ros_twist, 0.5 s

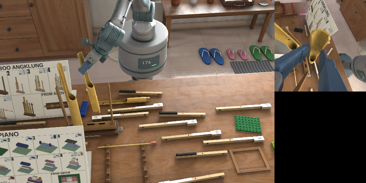R 536 -414 1093, -34 -46 -82, -76 65 -5, 32. Base. Camera 1542 -446 1959, -66 17 -73, 26 96 -1

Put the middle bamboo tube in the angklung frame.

twist: {linear: {x: 0.131, y: -0.056, z: 0.001}, angular: {x: -0.13, y: 0.21, z: 0.80}}
gripper: {position: 0.000}
cmd_vel: {linear: {x: 0.000, y: 0.000}, angular: {z: 0.000}}
